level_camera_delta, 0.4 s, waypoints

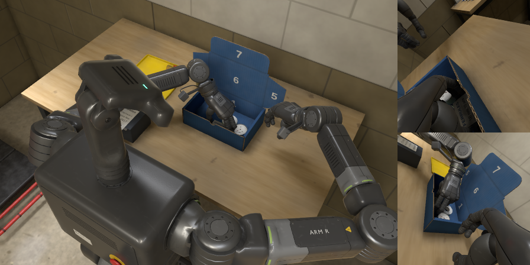R 237 874 743, -8 98 15, -46 -17 87, 35, tips 14 22 124, 23 72 125, 6 72 125, -10 40 66, -22 39 60. L 73 989 849, 0 100 0, -80 0 60, 53, tips 16 -12 124, 23 -80 125, 6 -79 125, -10 -43 56, -22 -42 51. Base. Camera 1870, 0 77 64, 100 0 0

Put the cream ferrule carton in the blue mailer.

R500500500500500500501t500500500i500501500m500500500r500500500l500500500 L500500500500500500501t500501500i500499500m500499500r500500500l501501500
